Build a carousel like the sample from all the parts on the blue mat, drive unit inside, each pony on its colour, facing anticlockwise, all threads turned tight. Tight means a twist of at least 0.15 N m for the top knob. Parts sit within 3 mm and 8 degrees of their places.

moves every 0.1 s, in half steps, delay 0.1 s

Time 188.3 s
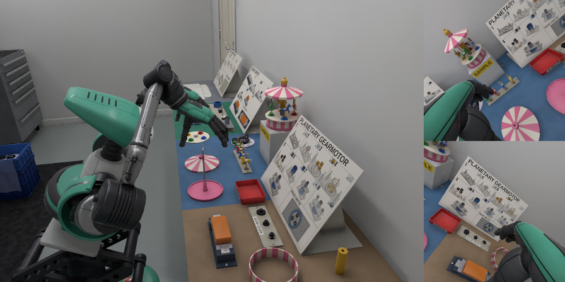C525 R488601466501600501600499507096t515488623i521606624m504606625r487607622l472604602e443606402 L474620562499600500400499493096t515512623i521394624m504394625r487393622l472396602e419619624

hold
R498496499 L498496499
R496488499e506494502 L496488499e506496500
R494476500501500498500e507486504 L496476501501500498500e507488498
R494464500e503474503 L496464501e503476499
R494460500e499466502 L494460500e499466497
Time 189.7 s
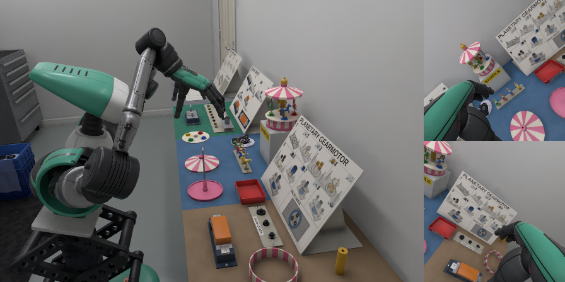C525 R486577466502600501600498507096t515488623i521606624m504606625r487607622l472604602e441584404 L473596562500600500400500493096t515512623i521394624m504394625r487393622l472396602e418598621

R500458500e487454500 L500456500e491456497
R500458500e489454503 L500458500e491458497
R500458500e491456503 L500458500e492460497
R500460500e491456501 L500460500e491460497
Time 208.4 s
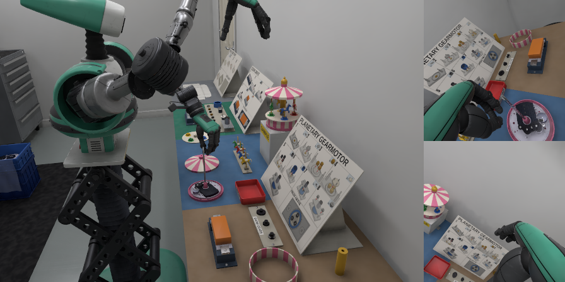C525 R520533496501600501599499513096t515488623i521606624m504606625r487607622l472604602e469539433 L488640527495599491420501560000t515460624i524446626m506449625r490460566l479461559e444601627

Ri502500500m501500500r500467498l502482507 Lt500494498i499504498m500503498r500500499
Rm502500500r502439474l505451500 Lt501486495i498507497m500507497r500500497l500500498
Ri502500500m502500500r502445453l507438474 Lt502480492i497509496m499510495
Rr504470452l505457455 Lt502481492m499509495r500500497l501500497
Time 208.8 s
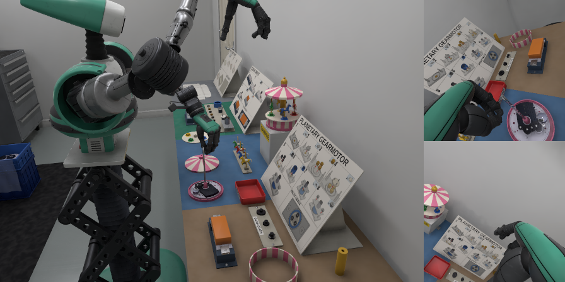C525 R520533496501600501599499513096t515488623i523605624m506606625r489546597l475554601e469539433 L488640527495599491420501560000t516456624i523449625m506451625r490460564l479461558e444601627

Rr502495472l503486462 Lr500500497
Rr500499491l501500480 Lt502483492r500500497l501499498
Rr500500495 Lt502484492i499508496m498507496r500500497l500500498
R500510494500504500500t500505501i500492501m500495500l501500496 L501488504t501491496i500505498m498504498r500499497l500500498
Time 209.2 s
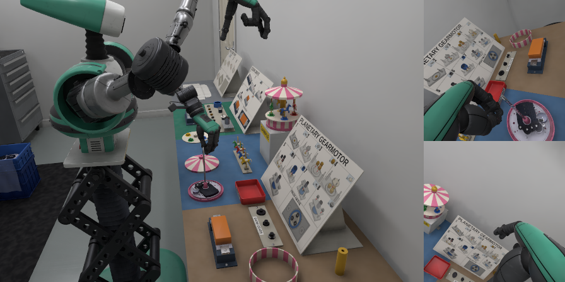C525 R520533496501600501599499513096t515488623i524605624m506606625r490540569l479539561e469539433 L488640527495599491420501560000t516455623i523449625m506451625r490460561l479460555e444601627

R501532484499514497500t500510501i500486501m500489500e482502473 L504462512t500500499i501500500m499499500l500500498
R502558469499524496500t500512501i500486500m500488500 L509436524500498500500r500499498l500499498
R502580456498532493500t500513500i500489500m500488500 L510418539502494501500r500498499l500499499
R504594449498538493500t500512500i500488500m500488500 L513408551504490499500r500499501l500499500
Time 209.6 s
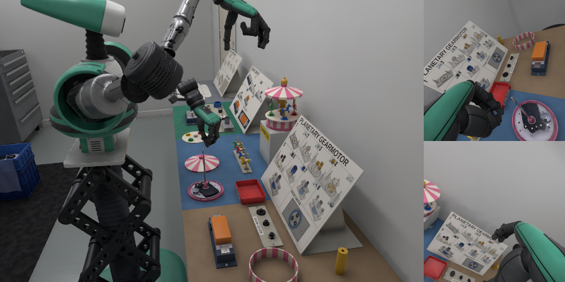C525 R521543491504600500600496498075t515501624i524589625m506593625r490540566l479539559e465543426 L490628532495599491419501559000t516457623i525448625m505450625r490459558l478459553e444596630

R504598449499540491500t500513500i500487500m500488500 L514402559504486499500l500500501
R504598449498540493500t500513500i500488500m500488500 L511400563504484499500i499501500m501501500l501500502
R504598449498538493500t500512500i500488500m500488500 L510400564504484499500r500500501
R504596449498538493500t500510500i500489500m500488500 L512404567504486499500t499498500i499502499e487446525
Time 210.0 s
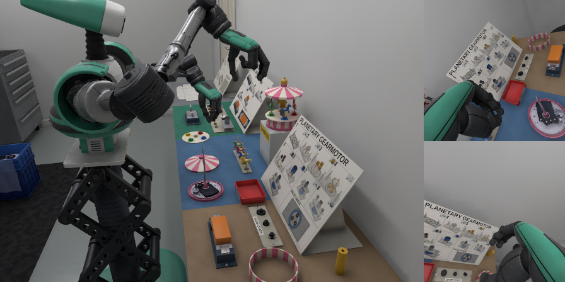C525 R522564480509600497595491471044t515517624i524573625m506578625r490540566l479539559e460552417 L492608544497600493413501550000t516457623i524448626m506450625r490458560l479459554e442586636

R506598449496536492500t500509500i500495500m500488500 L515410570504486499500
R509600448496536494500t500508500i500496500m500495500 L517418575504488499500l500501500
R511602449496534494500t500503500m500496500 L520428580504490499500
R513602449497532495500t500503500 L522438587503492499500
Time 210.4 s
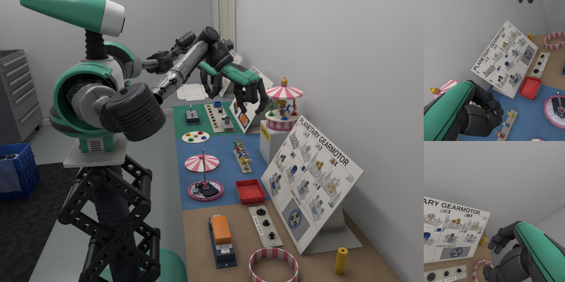C525 R524584469512599493584486448026t515526624i524566626m506568625r490540566l479539559e457559413 L496591559498600496409500542000t516457624i524448625m506450625r490458560l479460555e438578641

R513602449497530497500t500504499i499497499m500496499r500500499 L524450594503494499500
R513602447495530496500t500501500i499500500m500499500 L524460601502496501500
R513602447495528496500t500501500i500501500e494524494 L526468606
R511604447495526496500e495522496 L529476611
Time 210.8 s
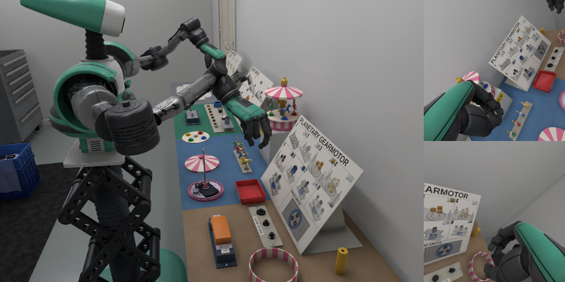C525 R526606458513598487571482432023t515528624i523565625m506565625r490540566l479539559e455566411 L501582580499600497408500540000t516457624i524448625m506450625r490458560l479460555e429574646

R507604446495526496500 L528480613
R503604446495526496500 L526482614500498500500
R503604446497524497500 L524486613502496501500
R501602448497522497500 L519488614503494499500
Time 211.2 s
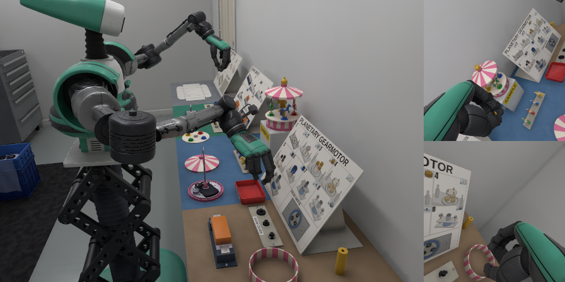C525 R528627447512598482557479421023t515528624i524566625m506566625r490540566l479539559e454571410 L506579603499600497408500539000t516457624i524448625m506450625r490458560l479460555e421573649

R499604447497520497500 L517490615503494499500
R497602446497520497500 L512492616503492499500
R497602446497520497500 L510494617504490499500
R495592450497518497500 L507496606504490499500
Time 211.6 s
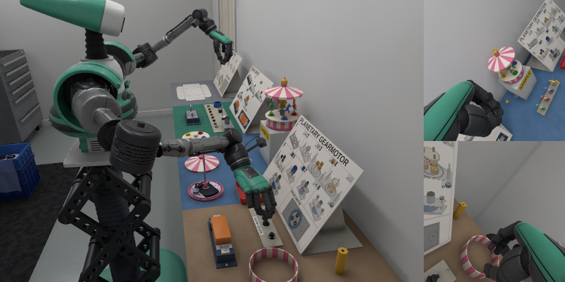C525 R527649435511597479544476414023t515528624i524566625m506566625r490540566l479539559e455577411 L509577627499600498406500534000t516457624i524448625m506450625r490458560l479460555e417572651

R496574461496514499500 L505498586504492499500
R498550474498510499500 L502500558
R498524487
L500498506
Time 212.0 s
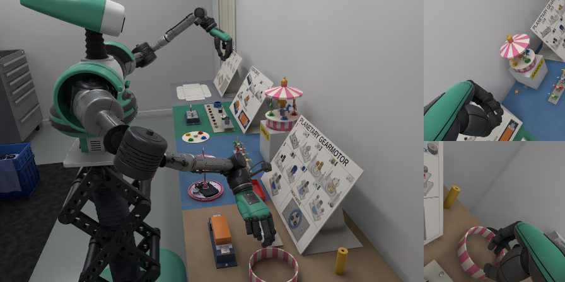C525 R527660429510597476538474411023t515528624i524566625m506566625r490540566l479539559e456581413 L510577640500600500405500530000t516457624i524448625m506450625r490458560l479460555e416571651

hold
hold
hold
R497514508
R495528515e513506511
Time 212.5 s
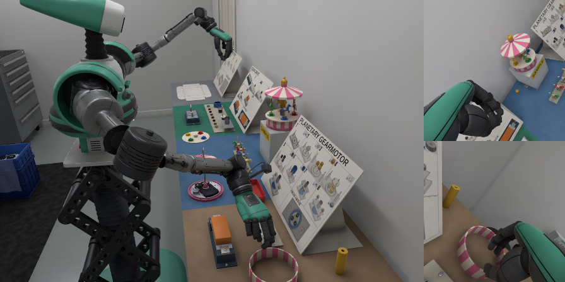C525 R527660429510597476538474411023t515528624i524566625m506566625r490540566l479539559e457581413 L510577640500600500405500530000t516457624i524448625m506450625r490458560l479460555e416571651

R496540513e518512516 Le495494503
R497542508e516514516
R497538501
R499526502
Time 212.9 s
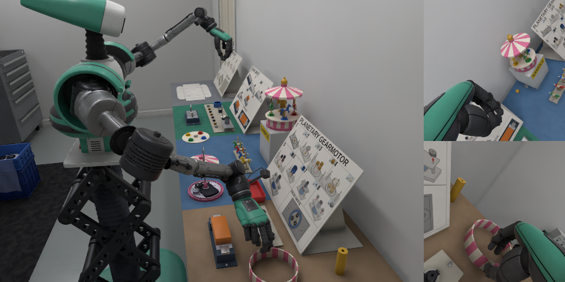C525 R526669432510597476538474411023t515528624i524566625m506566625r490540566l479539559e460584416 L510577640500600500405500530000t516457624i524448625m506450625r490458560l479460555e416570651

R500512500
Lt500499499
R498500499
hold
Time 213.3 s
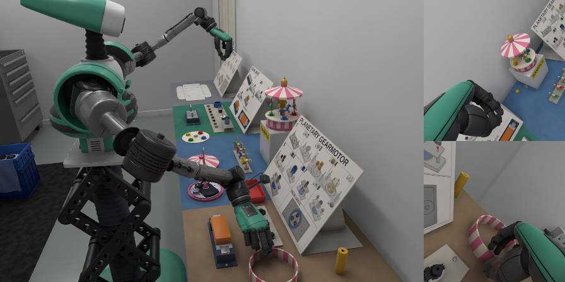C525 R526671432510597476538474411023t515528624i524566625m506566625r490540566l479539559e460585417 L510577640500600500405500530000t516457623i524448625m506450625r490458560l479460555e416570651

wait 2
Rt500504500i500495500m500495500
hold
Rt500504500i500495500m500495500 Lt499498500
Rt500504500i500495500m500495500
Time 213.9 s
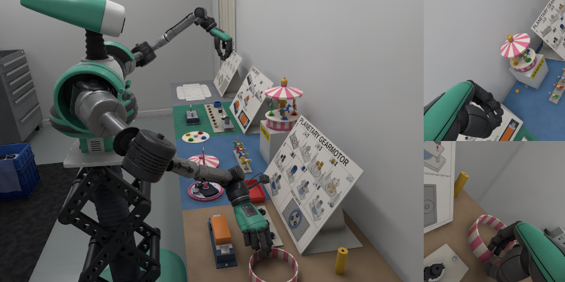C525 R526671432510597476538475411015t515531624i524562625m506561625r490540566l479539559e460585417 L510577640500600500405500530000t516457623i524448625m506450625r490458560l479460555e416570651

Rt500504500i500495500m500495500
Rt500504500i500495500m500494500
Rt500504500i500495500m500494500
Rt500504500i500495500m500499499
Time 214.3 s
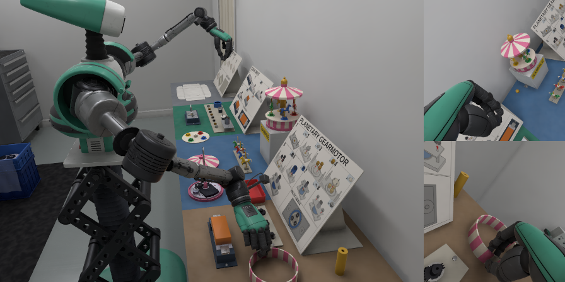C525 R526671431510597476538474411005t515536624i524556626m506556626r490540566l479539559e460585417 L510577640500600500405500530000t516457624i524448625m506450625r490458560l479460555e416570651

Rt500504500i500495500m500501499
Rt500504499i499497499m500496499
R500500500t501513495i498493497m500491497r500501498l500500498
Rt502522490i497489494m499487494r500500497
